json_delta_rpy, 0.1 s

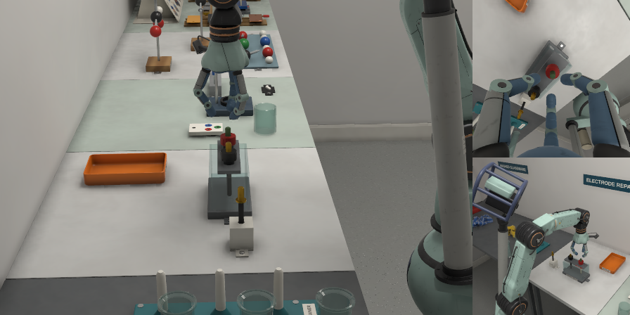R 392 232 193, 0 0 -100, -70 -72 0, 38, tips 0 -28 146, 23 13 146, -23 13 146. Base. Camera -434 1325 706, 54 -73 -41, -81 -59 -1

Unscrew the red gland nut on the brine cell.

{"arm": {"grip": 0.30}}
